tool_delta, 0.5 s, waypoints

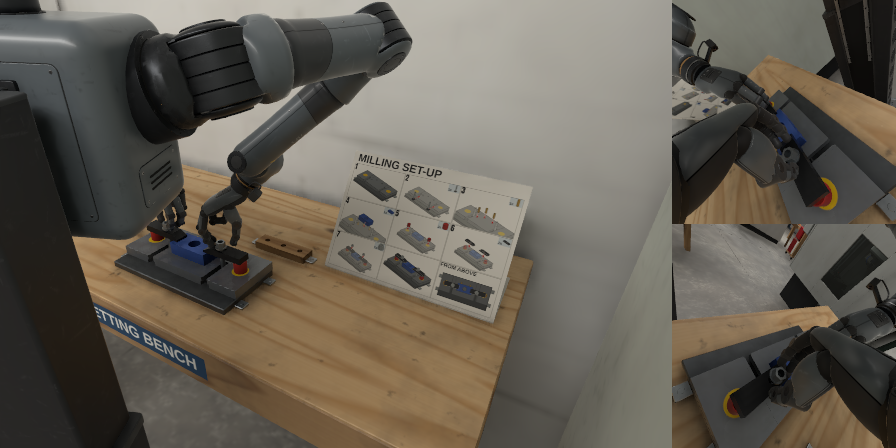R -253 530 864, 0 100 1, -100 0 2, 33, tips 17 22 124, 26 71 125, 6 72 125, -13 40 67. L -408 527 946, 0 100 0, -80 0 60, 33, tips 17 -22 123, 26 -72 125, 6 -71 125, -13 -40 67. Base. Camera 637, 1 49 87, 100 -2 0

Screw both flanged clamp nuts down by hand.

R501501499500500430499t500500500i500500500m500499500r500500500 L501500501500499430499t500501500i500499500m500500500r500500500 B500500500
